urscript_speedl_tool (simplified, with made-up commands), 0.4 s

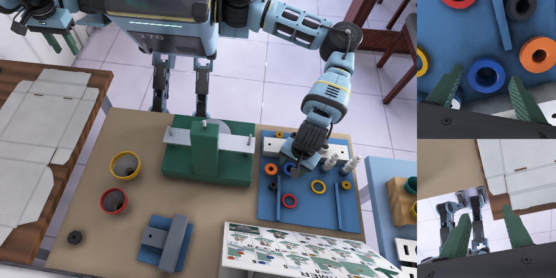R -427 548 634, 0 100 1, -99 0 14, 43. L 273 835 377, 0 100 0, -79 0 62, 64. Base. Camera 871, -1 86 51, 100 1 0

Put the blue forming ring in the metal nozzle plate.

right: speedl(in_tool([0.000, 0.000, 0.000, 0.00, 0.00, 0.00]), a=5)
right: rq_move(154)
left: speedl(in_tool([0.001, -0.001, 0.008, 0.00, 0.00, 0.00]), a=5)
left: rq_move(107)
set_base([0.000, 0.000, 0.000])
